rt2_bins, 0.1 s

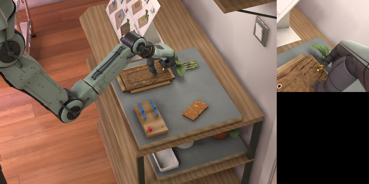R 707 52 73, 7 0 -100, 100 -4 7, 29, tips 19 25 149, 19 93 151, 8 52 89, -14 48 79. Base. Camera -203 -1039 1372, 41 57 -71, 79 -62 -4

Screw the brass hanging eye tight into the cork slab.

0 128 128 128 128 128 128 195 128 128 128 128 126 128 128 128 128 128 128 128 128 128 128
